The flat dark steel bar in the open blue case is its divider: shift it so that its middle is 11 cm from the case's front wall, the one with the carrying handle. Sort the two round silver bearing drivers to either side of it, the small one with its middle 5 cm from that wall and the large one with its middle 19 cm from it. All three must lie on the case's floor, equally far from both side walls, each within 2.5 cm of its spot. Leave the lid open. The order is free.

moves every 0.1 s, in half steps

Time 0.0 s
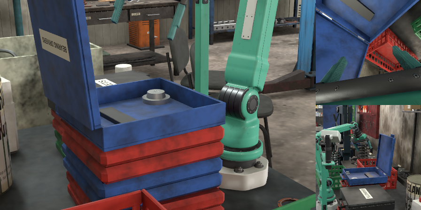C518 R492540499467589468594527481110

R500500500500500500460
R491518509506496501460
R477544520514490498460
R459576536529476496460
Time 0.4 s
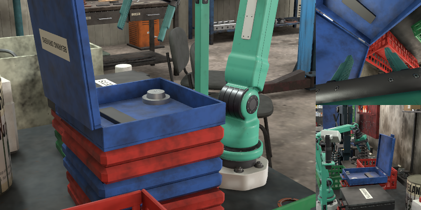C518 R491543501469590471595528484070

R446600548542460491500
R440618556549444486500
R441628558551430478500
R448630553546424473500
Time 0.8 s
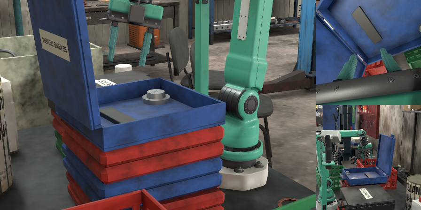C518 R482561509482598487596520519058

R459628545538426472500
R471616533525438474500
R482598525517454479500
R489570515509470486500
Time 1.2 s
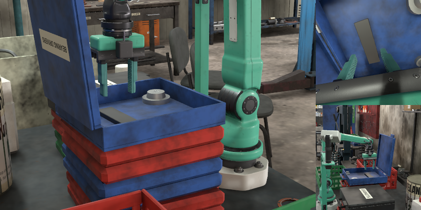C518 R477579514498600499586502551058

hold
hold
hold
R500502500
R500500500500500500500
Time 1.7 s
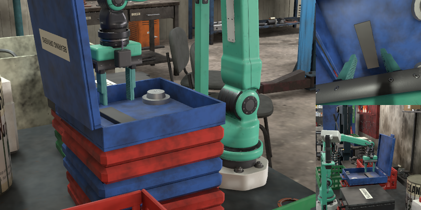C518 R477582515500600500583500555058

hold
R500512500
R500530500
R500546500
R500548500
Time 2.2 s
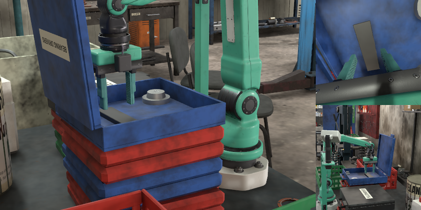C518 R477586515500600500583500555058

R500544500
R500534500
R500524500
R500514500
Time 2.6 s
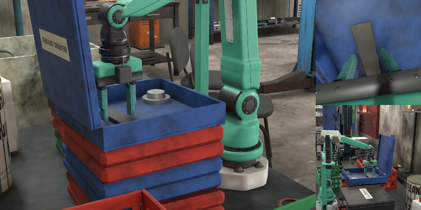C518 R477592514500600500583500555058

hold
hold
hold
R500500500500500500460
R500500500500500500460
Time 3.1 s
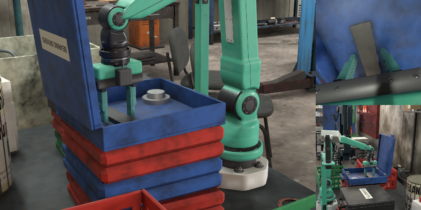C518 R477593515500600500583500555058

R500500500500500500460
R500500500500500500460
R500500500500500500461
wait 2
R500492500
R502480501
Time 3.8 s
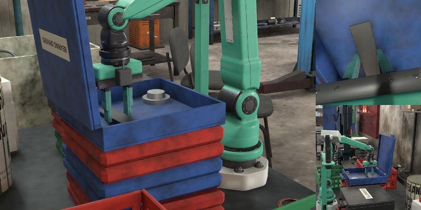C518 R477593515500600500583500555040

R505468503
R510460507
R510466507
R508474506
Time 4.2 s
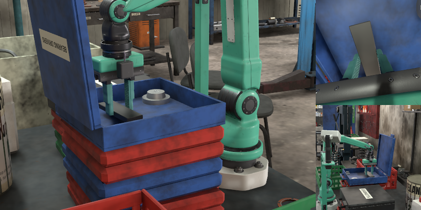C518 R478588515500600500583500555040

hold
hold
hold
hold
R525494517500502500500
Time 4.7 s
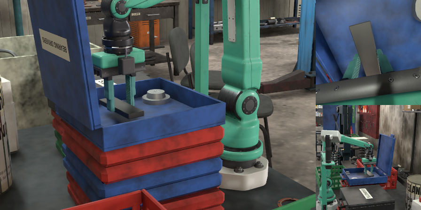C518 R479587516500600500583500555040

R552492531500504500500
R573496546500506500500
R579502549500508500500
R568516543
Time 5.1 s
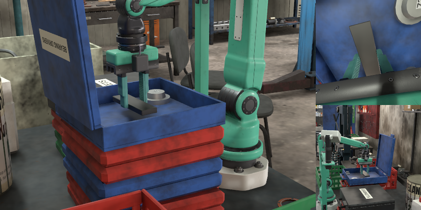C518 R487586521500600500585500553040

R551528533
R532532522
R517530510
R507520503
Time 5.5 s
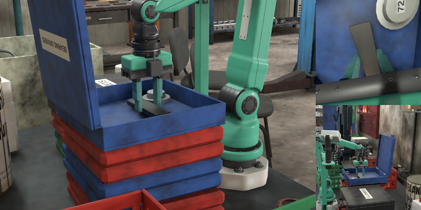C518 R494591526500600500586500552040

R502510501
hold
hold
R500500500500500500510
R500500500500500500505
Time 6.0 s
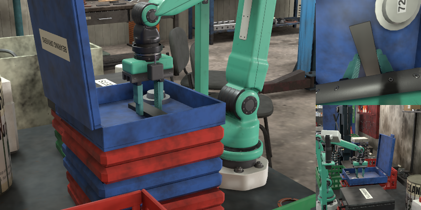C518 R494593526500600500586500552040

hold
hold
hold
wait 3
R505462498500496500500
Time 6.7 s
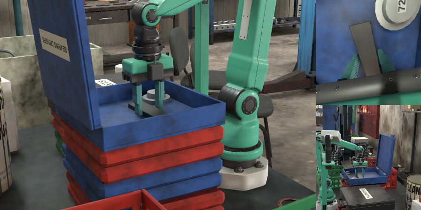C518 R494593526500600500586500552045

R513424495500488500500
R547402480500464500500
R583408464500436500500
R617444449500412500500
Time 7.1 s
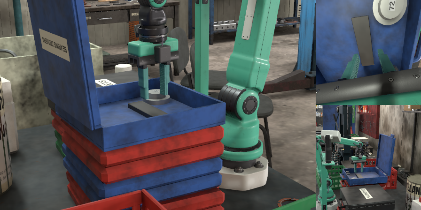C518 R500580523500600500577500563045

R630480445500400500500
R618516452500410500500
R592536464500428500500
R557536478500456500500
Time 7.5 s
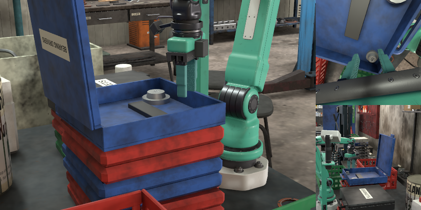C518 R518579516500600500539500592045

hold
hold
hold
hold
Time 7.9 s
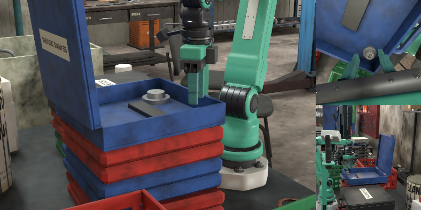C518 R522582514500600500530500595045

hold
R500516500
R500530500
R503540499501498498500
R504540500
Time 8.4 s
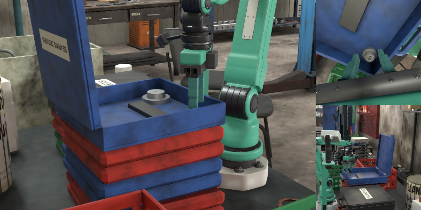C518 R522586514500600500530500596045

R507536499500496500500
R507532499500496500500
R508526497500496500500
R508520497500496500500
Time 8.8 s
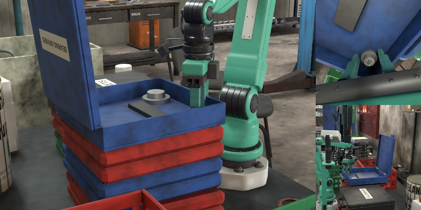C518 R523591514500600500528500596045

hold
hold
hold
hold
R500500500500500500460
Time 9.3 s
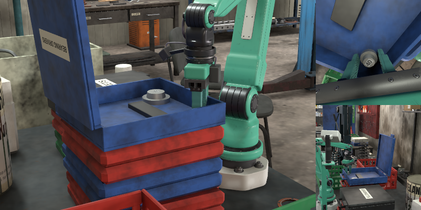C518 R523593514500600500527500596045

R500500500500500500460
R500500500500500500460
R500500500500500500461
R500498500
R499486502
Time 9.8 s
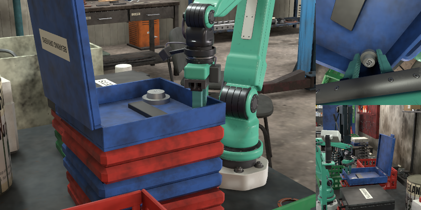C518 R523592514500600500527500596038

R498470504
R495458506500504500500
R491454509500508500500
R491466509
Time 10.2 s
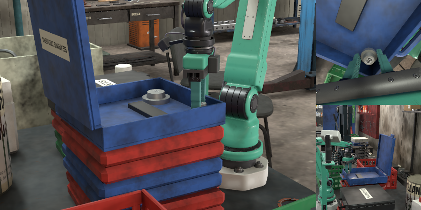C518 R523586515500600500529500596040

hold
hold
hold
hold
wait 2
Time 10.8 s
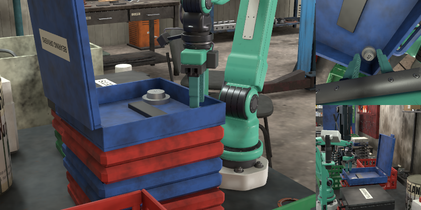C518 R522585515500600500530500595039

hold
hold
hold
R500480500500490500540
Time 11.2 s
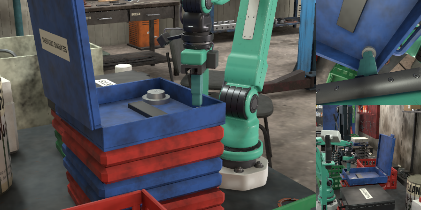C518 R522585515500600500530500595000

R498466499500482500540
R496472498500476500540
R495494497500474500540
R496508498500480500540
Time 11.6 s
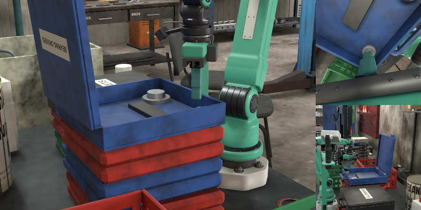C518 R522581515500600500520500598000

R496508498500488500540
R498504499500496500540
R500502500500500500524
hold
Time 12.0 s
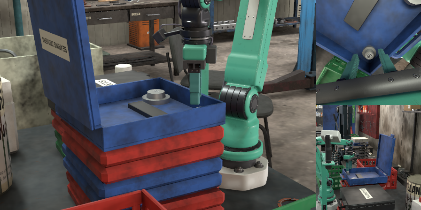C518 R521582515500600500515500599047

hold
hold
hold
R500514500
R500528500
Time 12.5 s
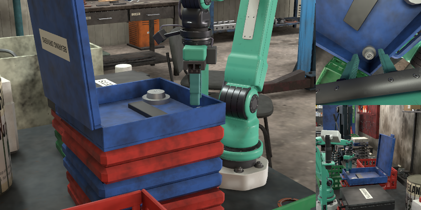C518 R521583515500600500515500599047

R502540501
R503540499500498500500
R504536500500496500500
R507530499
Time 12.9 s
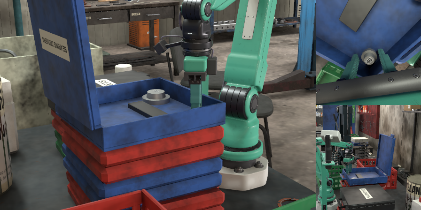C518 R522589515500600500514500599047

R509526500500496500500
R507520499500496500500
R505514498
hold
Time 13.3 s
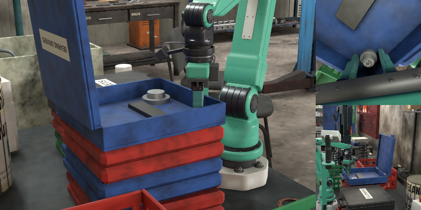C518 R523592515500600500512500599047

hold
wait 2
R500500500500500500460
R500500500500500500460
R500500500500500500460
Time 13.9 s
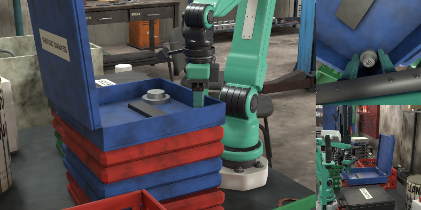C518 R523593515500600500512500599039

R500500500500500500461
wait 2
R499492502
R499476502
R496462505500504500500
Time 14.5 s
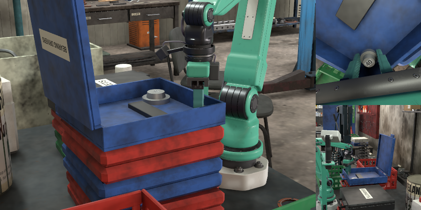C518 R523591515500600500512500599038

R493454510500506500500
R490460511500508500500
R494472508
hold
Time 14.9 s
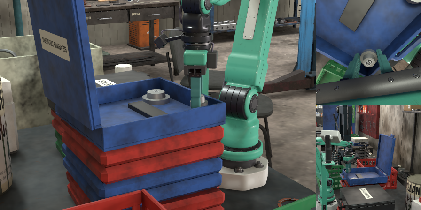C518 R522585516500600500515500599038

hold
hold
hold
R483498516500474500500
R469496532500446500500
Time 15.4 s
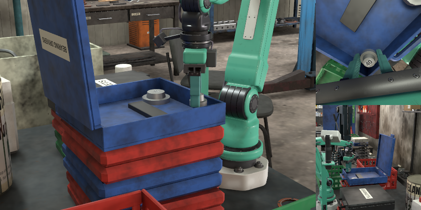C518 R521585517500600500510500599038

R460496543500418500500
R461496544500406500500
R465500541500400500500
R466500539500398500500
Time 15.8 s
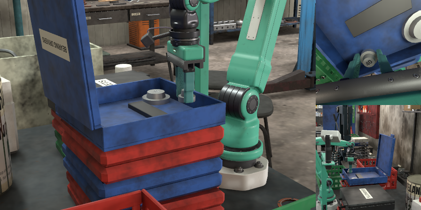C518 R515584524500600500462500593038

R464506538500396500500
R463510540500398500500
R464522538500412500500
R470534535500436500500
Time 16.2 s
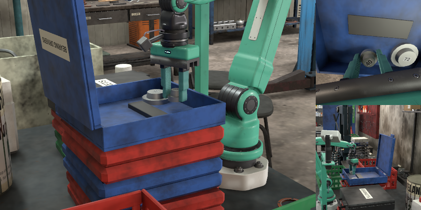C518 R509586530500600500421500562038

R477542525500462500500
R489540515
R495530506
R499518502
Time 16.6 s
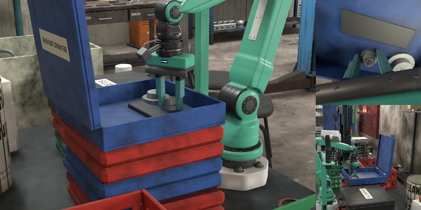C518 R507592532500600500415500552038

hold
hold
hold
R500502500500500500540
R500502500500500500540
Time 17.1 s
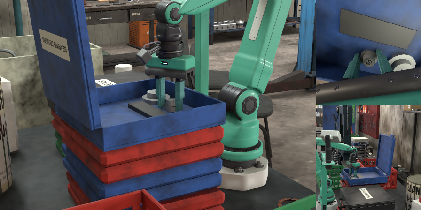C518 R507593532500600500414500552042

R500502500500500500540
R500500500500500500526
hold
hold
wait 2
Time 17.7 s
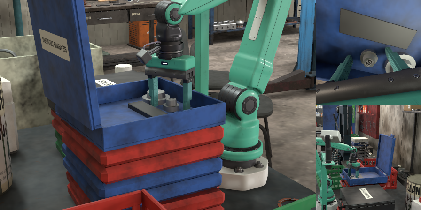C518 R507593532500600500414500552079

R496470503497502507500
R493440506490506515500
R482422518481520535500
R472422531471536551500
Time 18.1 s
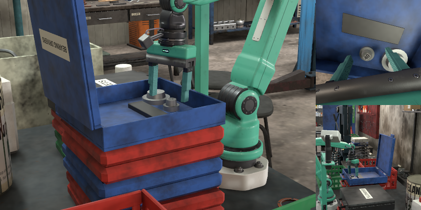C518 R506585534490599494418495556079

R465442545467556555500
R464464556467572551500
R465484563468584534500
R470498568471592519500
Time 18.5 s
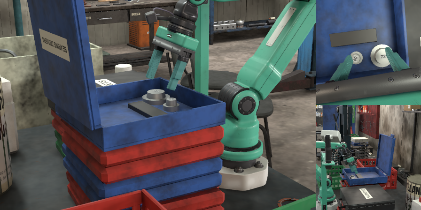C518 R500579542461591487447489584079

R473510567475588506500
R477518562478578500500
R485518546486552498500
R492512527494530499500
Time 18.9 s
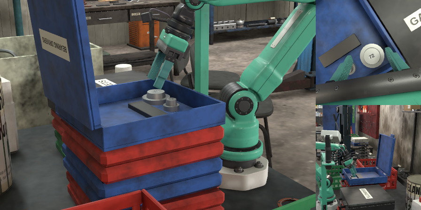C518 R497581550457590493484500599079

R496504513
hold
hold
R500500500500500500500
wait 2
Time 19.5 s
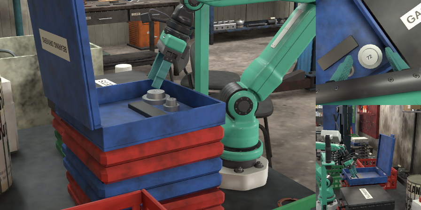C518 R497581551457590494487500599079

R500514500
R500528500
R500538500
R500540500
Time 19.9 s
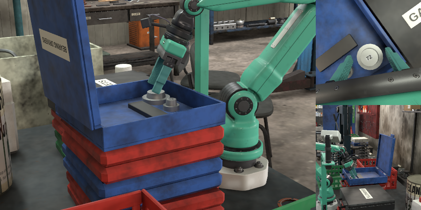C518 R496585551457590494487500599079

R500536500
R500534500
R500528500
R500522500
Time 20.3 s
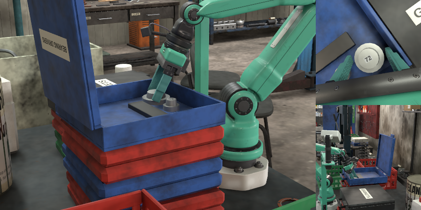C518 R496590551457590494487500599079

hold
R502508501
hold
hold
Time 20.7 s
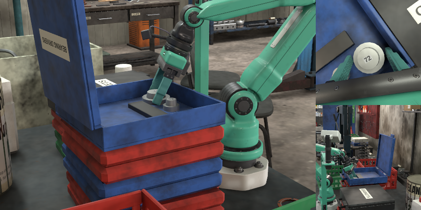C518 R497592551457590494487500599079

hold
R500500500500500500460
R500500500500500500460
R500500500500500500460
R500500500500500500460
R500500500500500500490
R498500499500500500490
R499496497500500500490
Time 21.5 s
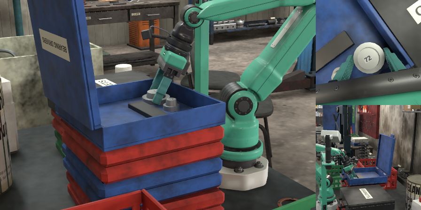C518 R497592551457590494487500599071

R499484497
R499470497500498500500
R495456491500496500500
R493454488500494500500
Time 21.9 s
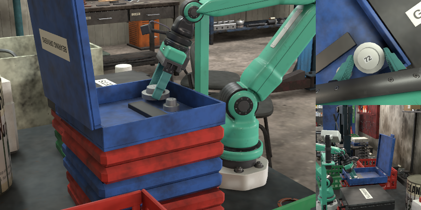C518 R496587550457590494485500599071

R493462488
hold
hold
hold
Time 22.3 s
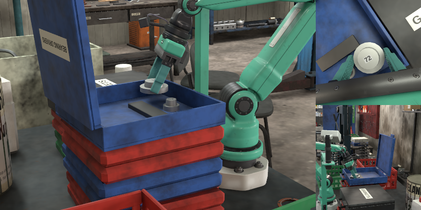C518 R496584549457590493484500599071

hold
R485496471500488500500
R466494442500476500500
R448494409500466500500
R438496388500462500500
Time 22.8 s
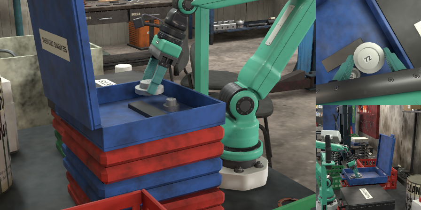C518 R492583543458590489475500597071

R435500380499462502500
R435502380499466502500
R442508390499472502500
R449516403499478502500
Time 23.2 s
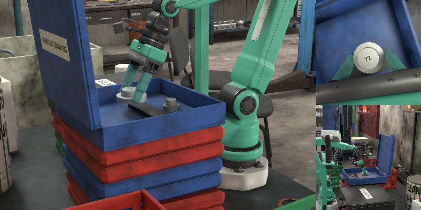C518 R481584526461590482457500590071

R463528425499484502500
R473538445500490500500
R485540466500494500500
R493536483
